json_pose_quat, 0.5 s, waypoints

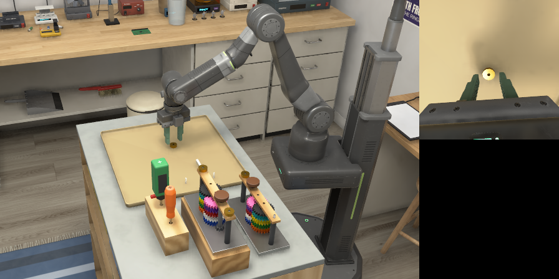R 563 28 42, 0 0 -100, -91 -41 0, 40. Base. Camera 657 1629 1084, -12 -83 -55, -99 12 3
{"arm": {"position": [0.563, 0.028, 0.042], "rotation": [0.001, -0.840, 0.542, -0.002], "gripper": 0.040}, "base": [0.000, 0.000, 0.000]}

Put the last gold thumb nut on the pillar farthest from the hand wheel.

{"arm": {"position": [0.564, 0.028, 0.021], "rotation": [0.001, -0.844, 0.537, -0.002]}}
